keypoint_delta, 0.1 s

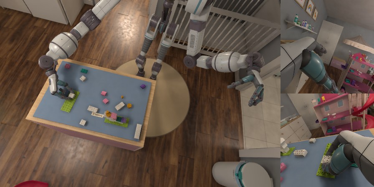R -382 979 389, 73 64 -23, -30 0 -95, 13, tips 22 36 153, 23 83 154, 9 56 79. L 647 699 323, -73 43 -53, -36 41 84, 119, tips 21 13 152, 30 -130 154, 6 -130 154. Base. Camera 1022, 10 91 39, 99 -11 0

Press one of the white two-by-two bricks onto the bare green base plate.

R501508500496500488504500512t501528491i504472491m500500501 L500500500 B500500500
